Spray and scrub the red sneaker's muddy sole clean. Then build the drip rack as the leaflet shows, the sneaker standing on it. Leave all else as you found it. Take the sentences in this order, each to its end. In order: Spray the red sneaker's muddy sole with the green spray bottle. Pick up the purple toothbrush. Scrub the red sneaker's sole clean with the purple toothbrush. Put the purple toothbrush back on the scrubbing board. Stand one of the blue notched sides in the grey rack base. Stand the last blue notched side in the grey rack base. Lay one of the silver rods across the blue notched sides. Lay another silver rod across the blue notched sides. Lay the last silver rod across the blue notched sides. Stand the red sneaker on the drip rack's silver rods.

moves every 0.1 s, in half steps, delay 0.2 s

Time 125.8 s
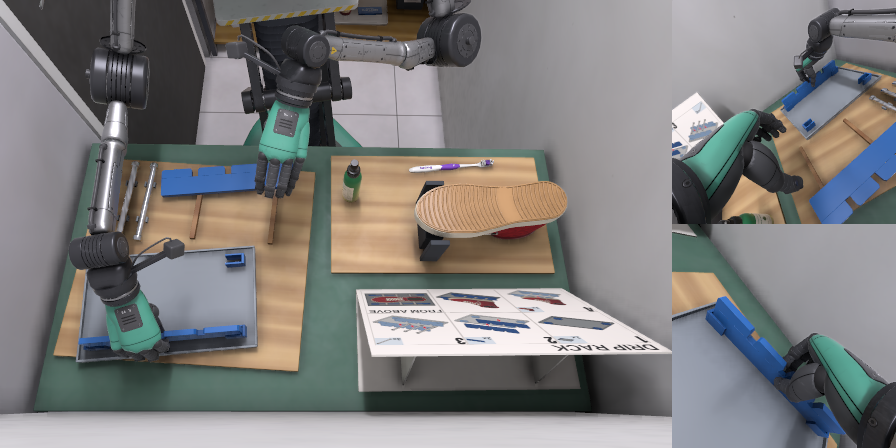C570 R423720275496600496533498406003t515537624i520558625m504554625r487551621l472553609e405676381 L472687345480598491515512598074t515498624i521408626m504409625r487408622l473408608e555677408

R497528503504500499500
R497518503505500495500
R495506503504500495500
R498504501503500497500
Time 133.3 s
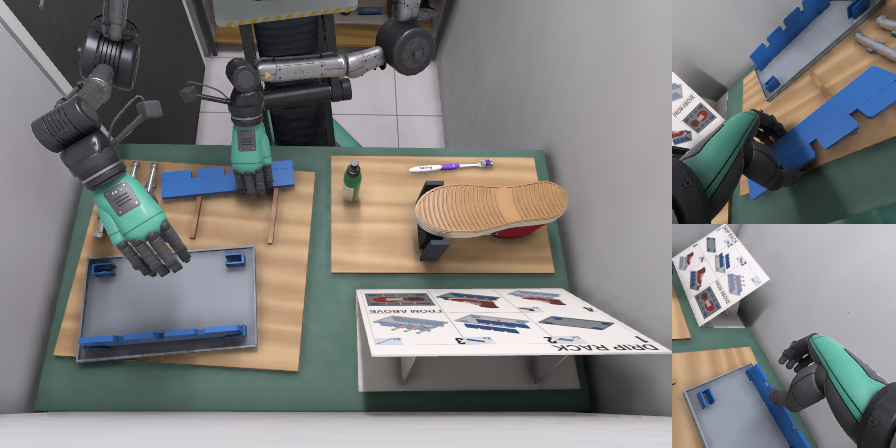C570 R438675303517595476559470425040t515519624i521574626m504574625r488575622l472577609e394683398 L456724359499600501495499600054t516488625i520419625m504420625r488421622l472424609e535685413

L499484502
L500468500
L501456498
R501496504496500501500 L505448489502500501500t500463490e501488482
R500492508492500500500 L512446478505498504500e504486478
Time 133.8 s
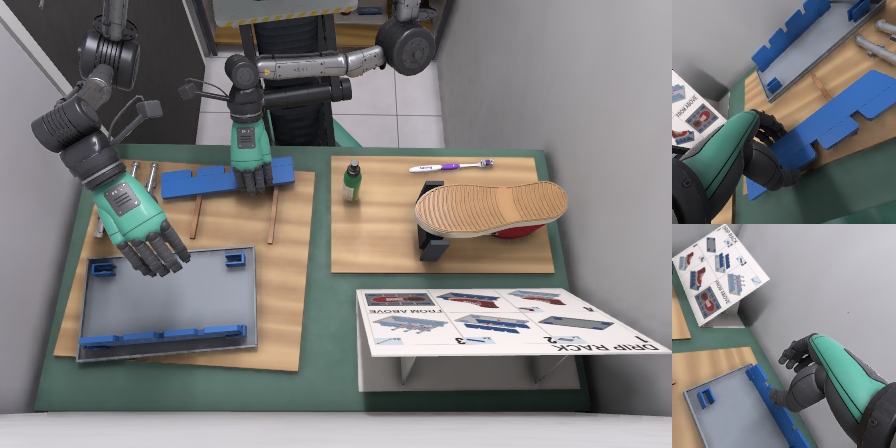C570 R438675303517596476559470425040t515519624i521574626m504574625r488575622l472577609e394683398 L456719359499600501495499600054t516488625i520419626m504420625r488421621l472424609e535684412

R498486514487500501500 L524450459510496509500e510486478
R497482520481500501500 L535458441513496512500
R496474524475500501500 L546466423517494515500
R497472526472500503500 L550470414520492518500
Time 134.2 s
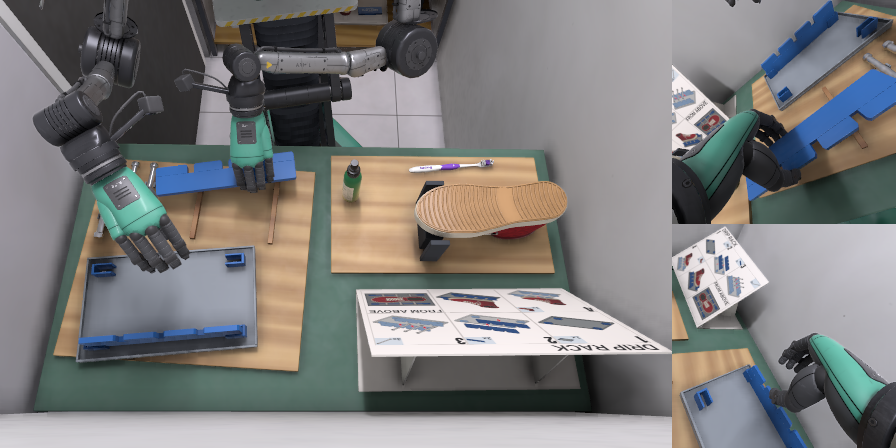C570 R438673305516594469559465427040t515519624i521574626m504574625r488575622l472577609e394684403 L459709353495600506493494600054t516488624i520419626m504420625r488421621l472424609e537681407

R503476528470500502500 L549472412519492520500
R511482528470500502500 L547470411519492520500e508470463
R528496526468500502500 L542466414521492520500e516454450
R548510521466500501500 L537460419521490522500e511448445
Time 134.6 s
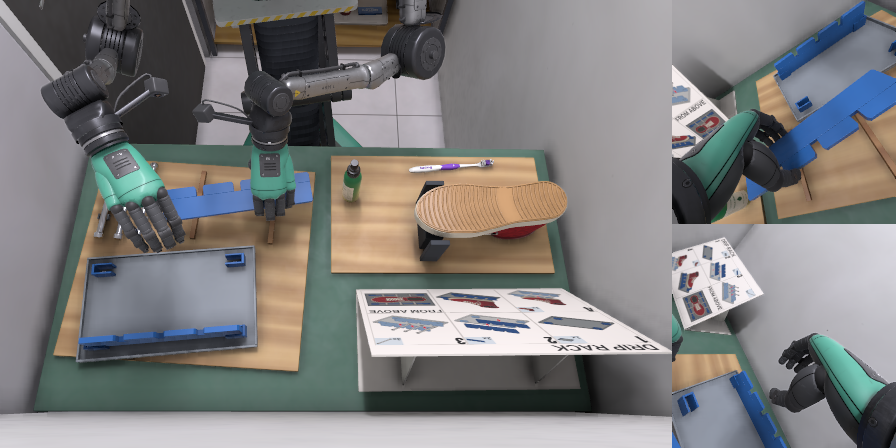C570 R438668309515585450560452436040t515519624i521574626m504575625r488575622l472577609e394687413 L469703336482596519491479597054t516488624i520419626m504420625r488421621l472424609e538677401

R571526519466498501500 L529454423521490522500e507440444
R584536519466500501500 L524452426521490520500t499464491i501521497e496440447
R583538516468500502500e537508556 L520452433519492520500
R573534514473500501500e520502541 L515462446518492517500
